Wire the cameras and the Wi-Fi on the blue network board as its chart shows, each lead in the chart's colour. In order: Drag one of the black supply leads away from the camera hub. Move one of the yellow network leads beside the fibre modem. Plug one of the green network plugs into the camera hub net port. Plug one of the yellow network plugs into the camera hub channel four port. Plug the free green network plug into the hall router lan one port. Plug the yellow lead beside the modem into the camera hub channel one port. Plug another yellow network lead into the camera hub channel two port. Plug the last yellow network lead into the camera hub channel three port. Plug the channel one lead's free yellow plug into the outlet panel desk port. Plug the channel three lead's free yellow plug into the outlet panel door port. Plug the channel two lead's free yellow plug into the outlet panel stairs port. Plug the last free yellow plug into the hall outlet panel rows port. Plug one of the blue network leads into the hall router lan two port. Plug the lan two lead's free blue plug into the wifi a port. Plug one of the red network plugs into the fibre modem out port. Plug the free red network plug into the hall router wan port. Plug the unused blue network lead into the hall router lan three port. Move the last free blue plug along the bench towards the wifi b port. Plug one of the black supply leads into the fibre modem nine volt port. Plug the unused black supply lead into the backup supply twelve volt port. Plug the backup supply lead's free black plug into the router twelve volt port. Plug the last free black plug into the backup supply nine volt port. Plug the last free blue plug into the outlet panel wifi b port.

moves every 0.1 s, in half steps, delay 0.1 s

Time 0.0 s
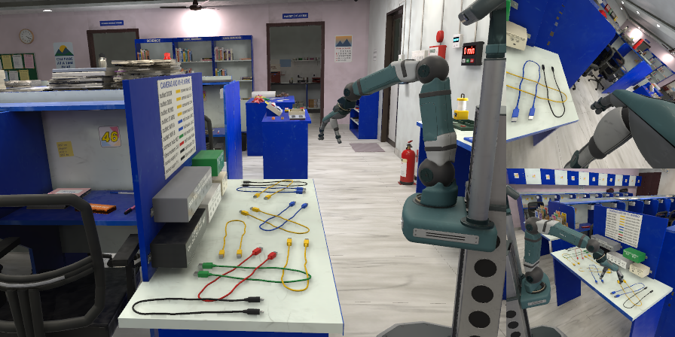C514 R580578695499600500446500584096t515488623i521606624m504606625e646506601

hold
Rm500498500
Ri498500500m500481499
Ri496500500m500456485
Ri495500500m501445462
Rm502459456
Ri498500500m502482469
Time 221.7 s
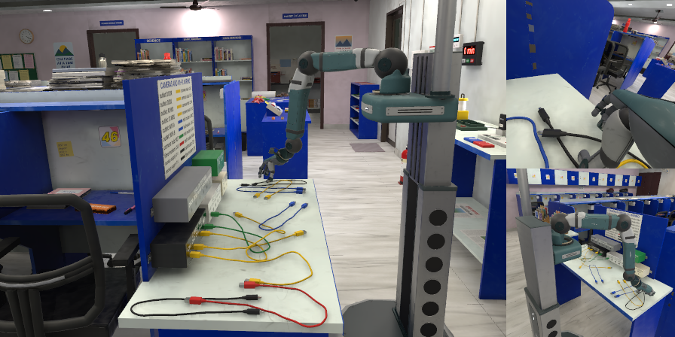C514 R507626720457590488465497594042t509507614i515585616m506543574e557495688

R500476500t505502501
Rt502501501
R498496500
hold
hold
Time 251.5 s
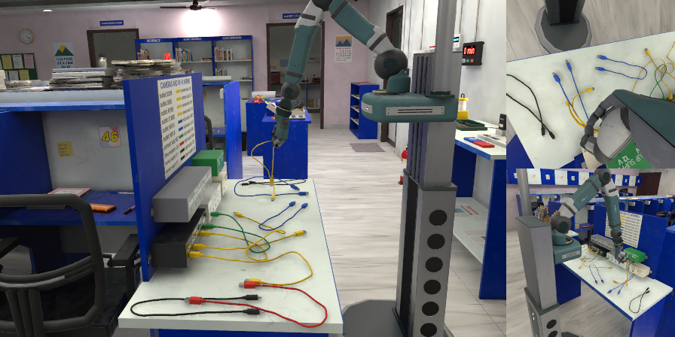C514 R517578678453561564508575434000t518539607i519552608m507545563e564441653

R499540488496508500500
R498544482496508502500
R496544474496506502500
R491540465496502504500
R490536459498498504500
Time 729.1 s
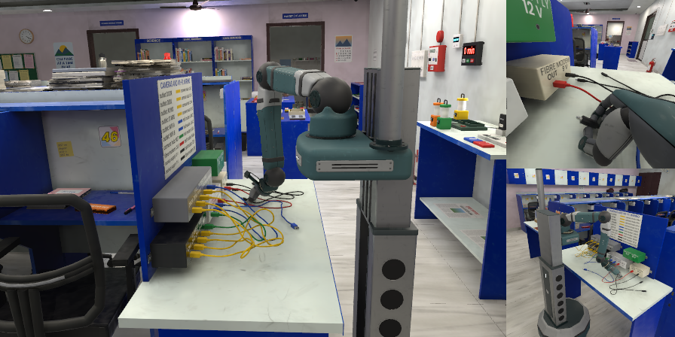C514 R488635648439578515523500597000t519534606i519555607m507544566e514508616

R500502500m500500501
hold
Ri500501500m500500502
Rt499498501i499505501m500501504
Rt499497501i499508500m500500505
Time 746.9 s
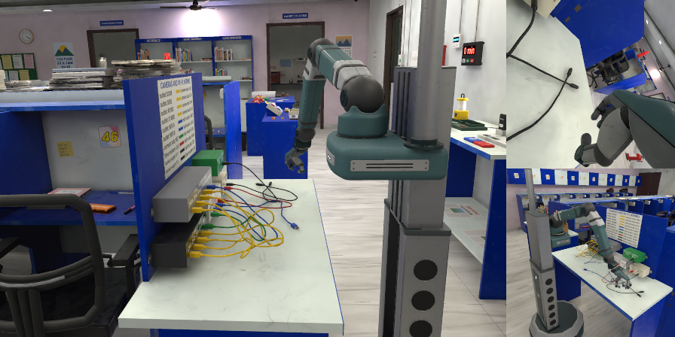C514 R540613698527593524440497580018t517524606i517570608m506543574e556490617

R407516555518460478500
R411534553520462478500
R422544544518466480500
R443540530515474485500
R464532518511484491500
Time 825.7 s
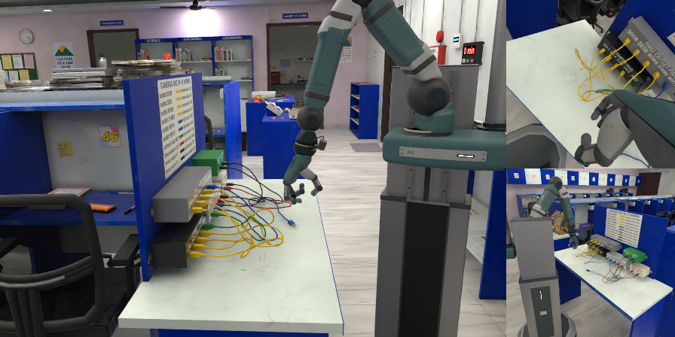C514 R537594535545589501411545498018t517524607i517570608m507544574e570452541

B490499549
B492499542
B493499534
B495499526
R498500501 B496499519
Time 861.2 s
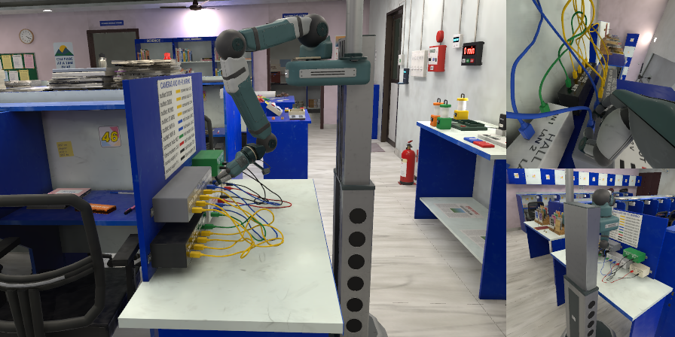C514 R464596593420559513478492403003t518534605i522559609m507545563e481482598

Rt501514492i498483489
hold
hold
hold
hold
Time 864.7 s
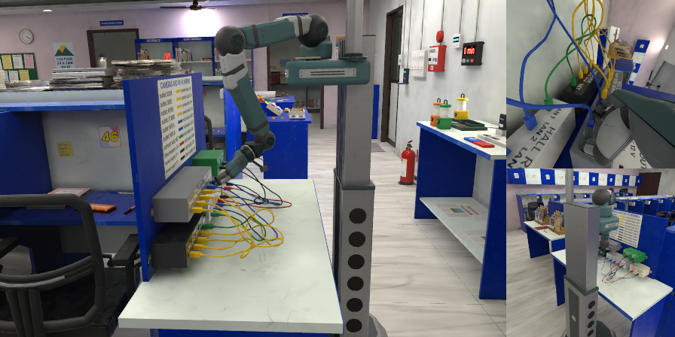C514 R463596593419557516483504402003t519534605i518560609m507545563e481478597

R498502506494504498500
R498502506484510499500
R498502506482510499500
R498502506484508501500
R498502506490506501500
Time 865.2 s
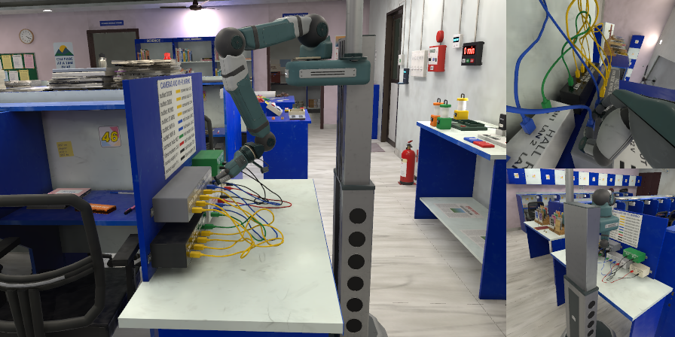C514 R463596593420559515479495402003t518534605i519560609m507545563e481480598

hold
hold
Rt502515492i504480487
R499500508t502516491i504478485
R497500508
R493500509t502517491
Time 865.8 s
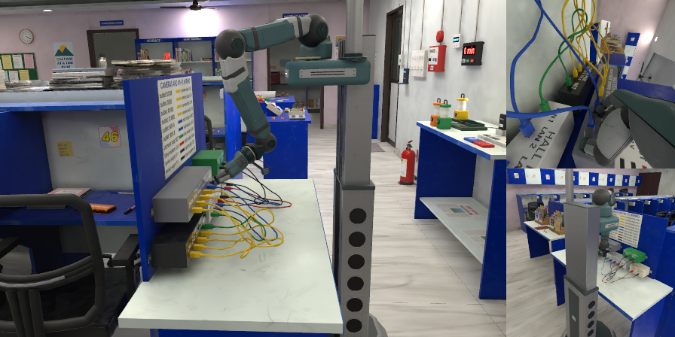C514 R463596593420559514477493403003t517535605i518561609m507545563e481482598

R489500509498504500500
R487500509
R482500507
R480502507500504500500
R478500508
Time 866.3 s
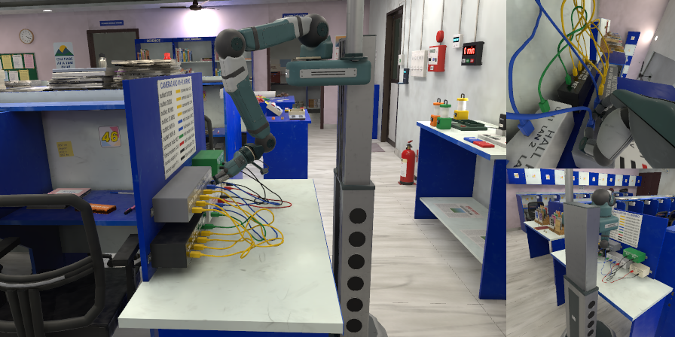C514 R462596593420559515476492403003t518535605i519561609m507545563e480481599

R478500508
R482500507
R484502507498504500500
hold
hold
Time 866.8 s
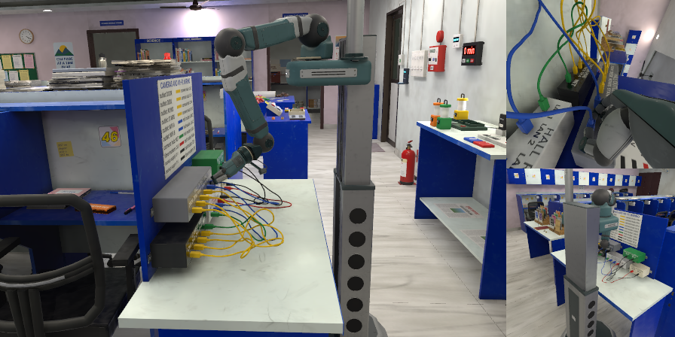C514 R460596594420559516476493403004t518535605i519561608m507545563e480481599

hold
R484500505
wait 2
R488500507
R494500506498502500500
R498502506
R503502508500500500500
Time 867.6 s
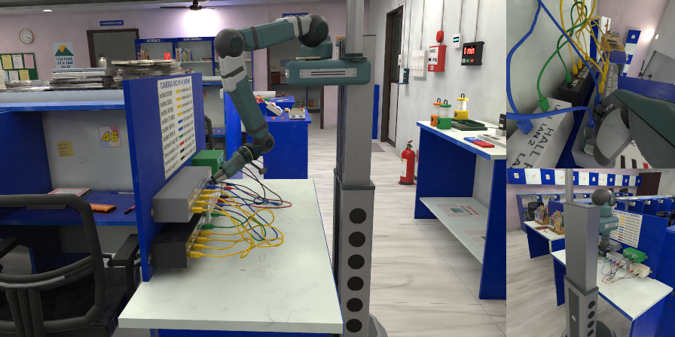C514 R460596594420558515476492403004t518535605i519561608m507545563e480481599

hold
hold
hold
hold
hold
R500500502500500500500
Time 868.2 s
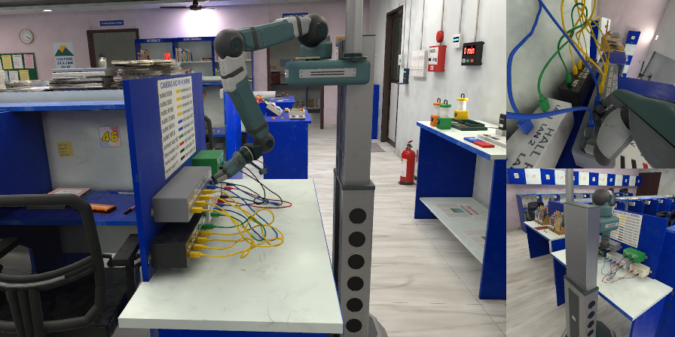C514 R461596594420558515476492403003t517535605i518561609m507545563e480481599

hold
hold
hold
R500500500500500500500
hold
hold
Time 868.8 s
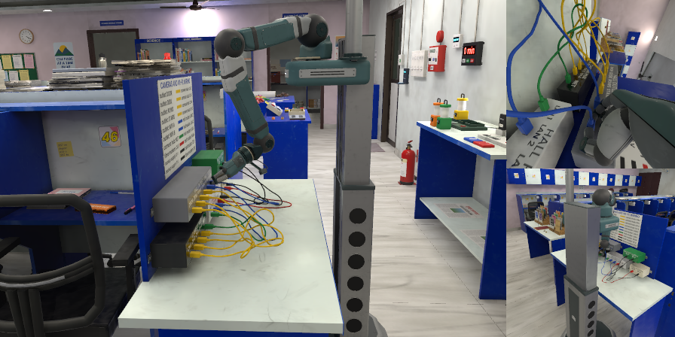C514 R461596593420558514477492403003t517535605i518560610m507545563e480481598

hold
Rt502512494i503484490
Rt501504498i501495497
Rt500499500i500501500
Rt500496500i500504500
Rt499494500i499507499
Rt499494501m500499505
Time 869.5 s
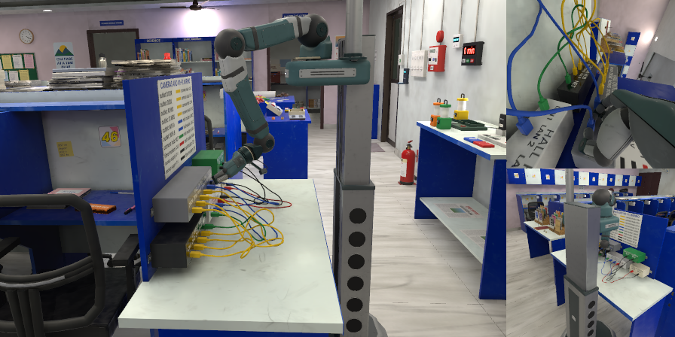C514 R461596593420558514477492403009t517531605i518564609m507545563e480481598

Rt500498501i499502499m500499506
Ri500499499m500500506
R502498502m500500506
R504494504m500499505
R510488505498500498500
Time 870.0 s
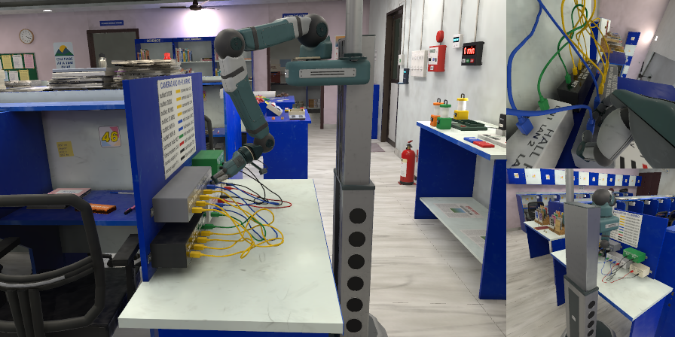C514 R461595594420558514477492403011t517529606i517566608m507544572e480481598

R522480502498498498500m500500502
R534474500500494498500
R540474497500492500500
R538478497500492500500
R530486498
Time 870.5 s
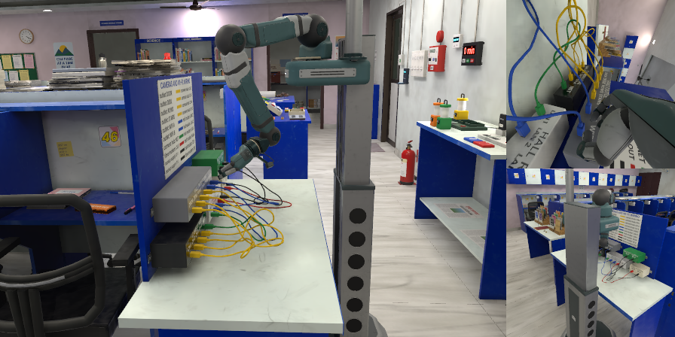C514 R469590593420559511481492402011t517529606i517566608m507544574e482478595

R520492499500496500500
R510496501
hold
R500500500
hold
R500500504500502500500t499492500i499507499
R500494522498508494500t499490502i499509500
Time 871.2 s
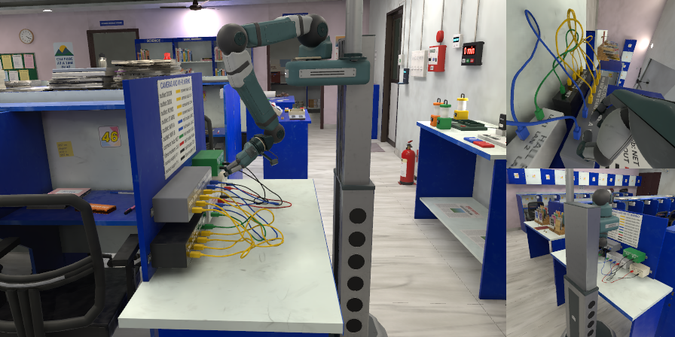C514 R472588593420559510482492402011t517529606i517566608m507544574e483478594

R499488546497518486500
R498480582494532478500t500496500
R496474613492546471500i500501500
R495468633490558467500
R494466643487566465500
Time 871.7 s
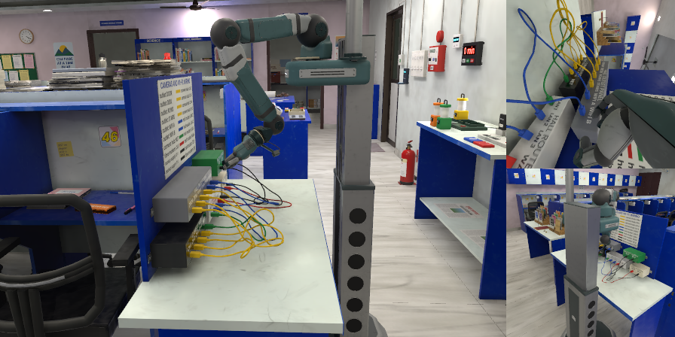C514 R472585612436573525456493410025t517519607i516575608m507544574e473467611

R494466647483572465500
R494466647482574467500
R494466647482574469500
R495466649480576471500
R497464651478578473500
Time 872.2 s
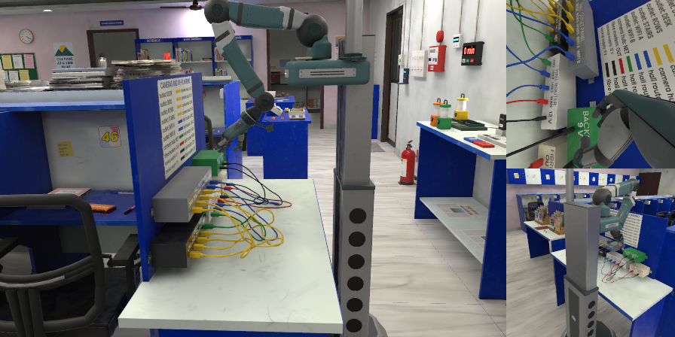C514 R473578645477589539414500449025t517519607i516575608m507544574e470449642

R497464651476576476500
R498466644476570478500
R499470632478562479500
R501476604483548485500
R501484572489532491500
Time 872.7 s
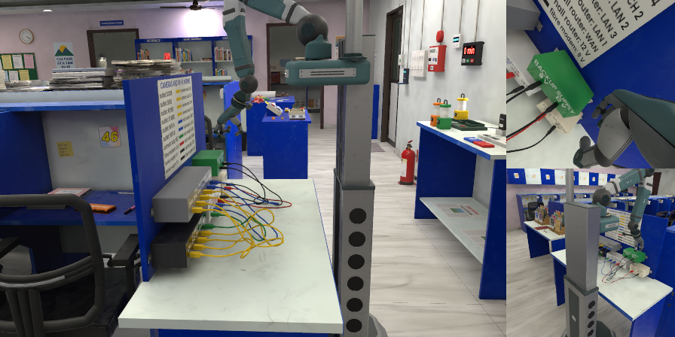C514 R474569681519596518402517512025t517519607i516575608m507544574e489424675

R501492538
R501496516
hold
R502500502500500500500
hold
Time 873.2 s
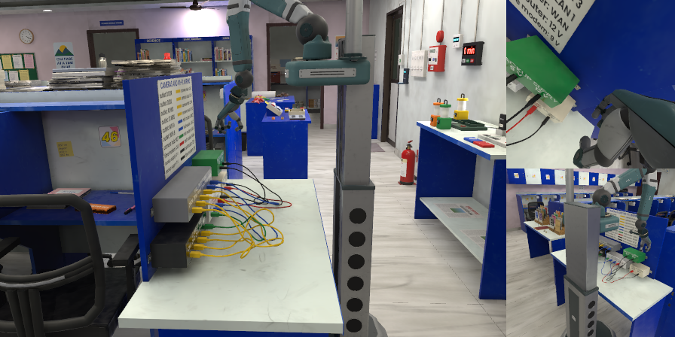C514 R474568688524596513404521521025t517519607i516575608m507544574e491422678

hold
R509498507500504500500
R521498517498508498500
R540496531498516496500
R555494542496522494500
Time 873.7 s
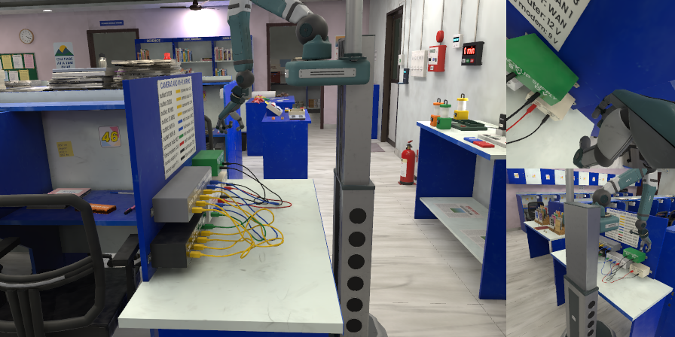C514 R476567689524596512405521523025t517519607i516575608m507544574e493422679

R568492551495526492500
R574492557495528492500
R579492561493530492500
R579492561493532492500
R576492557493530492500
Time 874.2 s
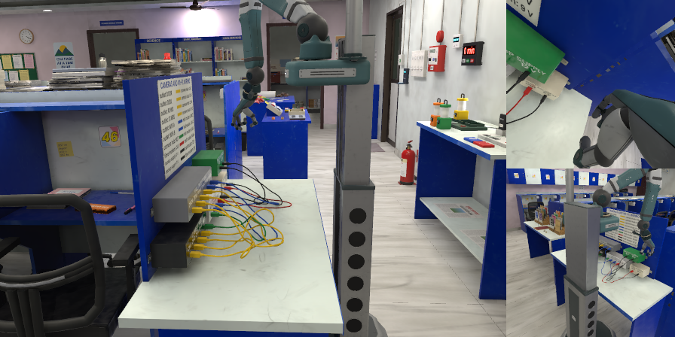C514 R495565702532595499416529546025t517519607i516575608m507544574e507418693

R568492551494526494500
R553494540496520496500
R536496527498514498500
R521498515
R509500507
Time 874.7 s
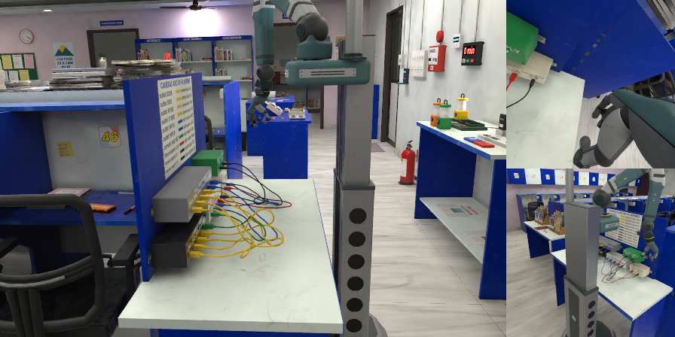C514 R507564712534594489427533559025t517519607i516575608m507544574e517417699

hold
hold
hold
hold
hold
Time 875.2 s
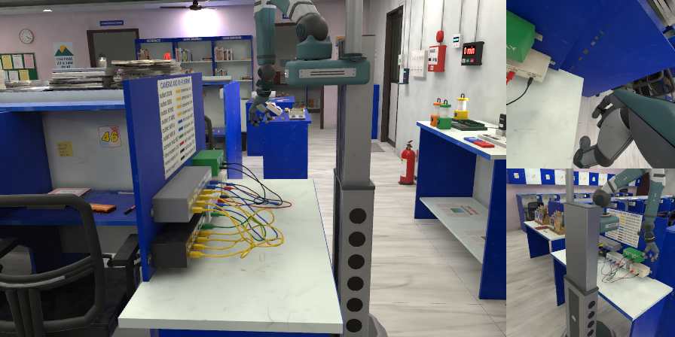C514 R508564712534593489427534559025t517519607i516575608m507544574e517417699

hold
hold
hold
hold
hold
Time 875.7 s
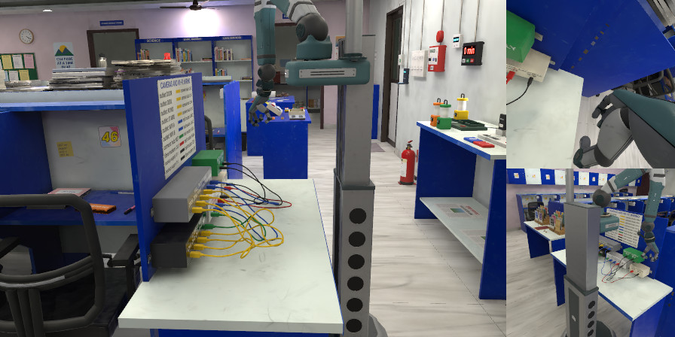C514 R508564712534593489427534559025t517519607i516575608m507544574e517417699

done
